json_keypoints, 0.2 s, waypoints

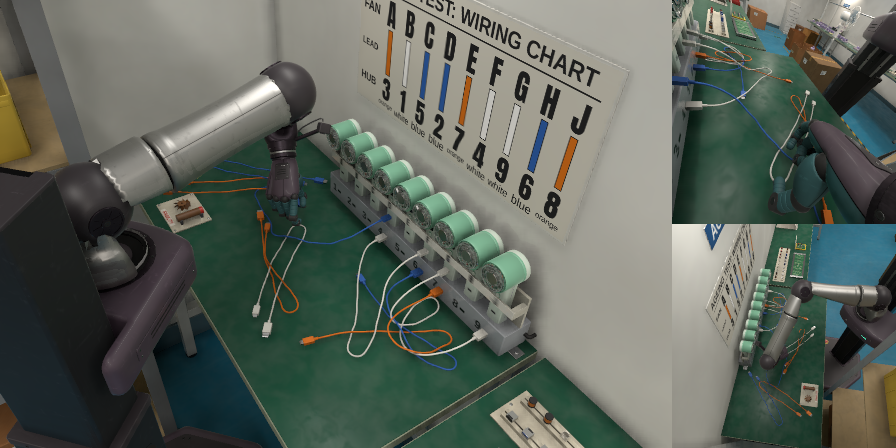R 507 -165 44, 3 -26 -97, -99 -11 0, 28, tips 16 17 108, 16 77 109, 7 43 74, -10 40 66, -22 39 60. Base. Camera -459 -472 901, 73 17 -66, 24 -97 1
{"arm": {"points": [503.8, -134.0, 159.9, 530.9, -161.9, 43.9, 483.5, -167.3, 43.9], "thumb": [16.1, 17.2, 107.6], "index": [15.8, 76.7, 108.9], "middle": [6.6, 43.3, 73.8], "ring": [-10.1, 40.4, 66.3], "little": [-21.5, 39.0, 59.7]}, "base": [0.0, 0.0, 0.000]}

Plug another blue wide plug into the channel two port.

{"arm": {"points": [503.0, -131.0, 158.0, 534.2, -151.8, 42.3, 497.8, -168.0, 42.2], "thumb": [15.6, 22.4, 106.8], "index": [16.9, 69.7, 107.9], "middle": [6.6, 43.3, 74.8], "ring": [-10.1, 40.4, 65.3], "little": [-20.5, 39.0, 59.7]}, "base": [0.1, -0.1, 0.000]}
